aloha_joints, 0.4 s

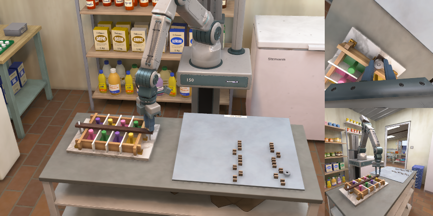R joints 26 42 5 100 -6 37 -150, 546 -200 86, 0 0 -100, 74 67 0, 23. Torso joints 424. Base. Camera 1835 69 1009, -83 -14 -54, -14 99 -3
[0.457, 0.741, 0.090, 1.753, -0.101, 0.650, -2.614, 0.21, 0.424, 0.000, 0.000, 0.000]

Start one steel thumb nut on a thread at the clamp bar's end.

[0.413, 0.740, 0.030, 1.754, -0.034, 0.646, -2.414, 0.00, 0.424, 0.000, 0.000, 0.000]
